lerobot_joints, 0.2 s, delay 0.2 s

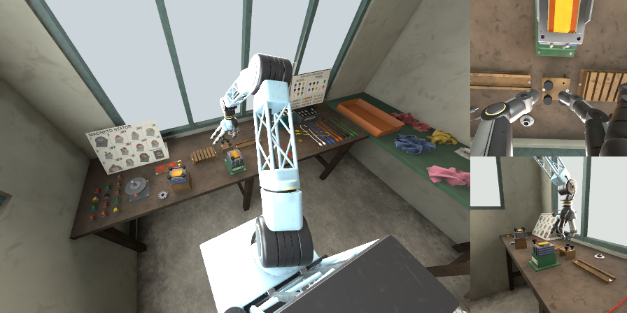R joints 22 49 16 87 -17 46 -86, 801 -147 145, 0 0 -100, 6 100 0, 36, tips 0 -30 176, 30 124 157, 0 29 178, -30 124 157. Torso joints 557. Camera 11 171 925, 59 -27 -76, -42 -91 0
{"j1.pos": 21.9, "j2.pos": 49.2, "j3.pos": 16.2, "j4.pos": 87.0, "j5.pos": -16.7, "j6.pos": 46.5, "j7.pos": -86.1, "grip.pos": 23, "thumb_x.pos": 0.0, "thumb_y.pos": -30.4, "thumb_z.pos": 175.8, "index_x.pos": 30.3, "index_y.pos": 124.4, "index_z.pos": 157.0, "middle_x.pos": 0.0, "middle_y.pos": 28.6, "middle_z.pos": 178.2, "ring_x.pos": -30.3, "ring_y.pos": 124.4, "ring_z.pos": 157.1, "t1.pos": 557.1}

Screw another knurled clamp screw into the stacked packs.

{"j1.pos": 21.5, "j2.pos": 51.0, "j3.pos": 15.6, "j4.pos": 87.2, "j5.pos": -17.4, "j6.pos": 44.0, "j7.pos": -85.6, "grip.pos": 23, "thumb_x.pos": 0.0, "thumb_y.pos": -30.6, "thumb_z.pos": 175.7, "index_x.pos": 30.3, "index_y.pos": 123.9, "index_z.pos": 157.6, "middle_x.pos": 0.0, "middle_y.pos": 28.1, "middle_z.pos": 178.0, "ring_x.pos": -30.3, "ring_y.pos": 124.5, "ring_z.pos": 157.0, "t1.pos": 557.1}
